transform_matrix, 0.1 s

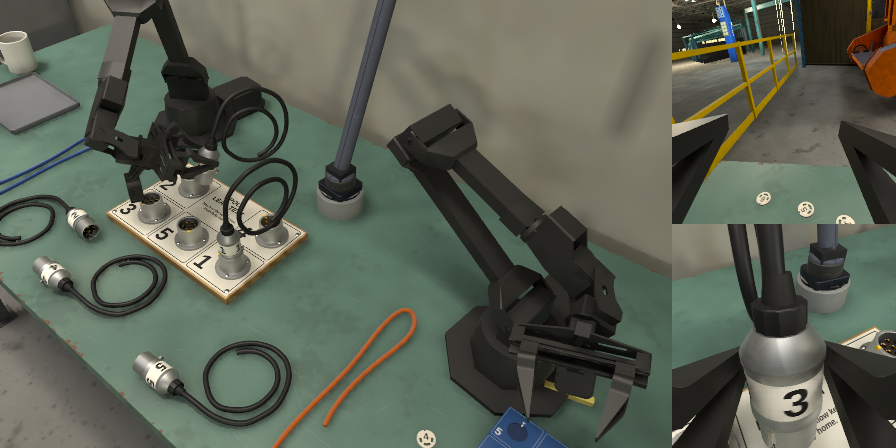R 206 -152 140, -83 29 -48, 32 95 3, 39. L 249 609 229, 93 37 -6, 35 -91 -20, 66. Camera 633 660 794, -50 -53 -68, -73 68 1
right matrix: -0.459 0.318 -0.830 0.206 0.127 0.948 0.293 -0.152 0.879 0.029 -0.475 0.140; gripper: 0.039
left matrix: 0.132 0.350 0.927 0.249 -0.167 -0.914 0.369 0.609 0.977 -0.204 -0.062 0.229; gripper: 0.066

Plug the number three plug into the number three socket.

right matrix: -0.476 0.107 -0.873 0.215 0.028 0.994 0.107 -0.177 0.879 0.026 -0.477 0.137; gripper: 0.035
left matrix: 0.132 0.349 0.928 0.249 -0.167 -0.915 0.368 0.608 0.977 -0.204 -0.063 0.230
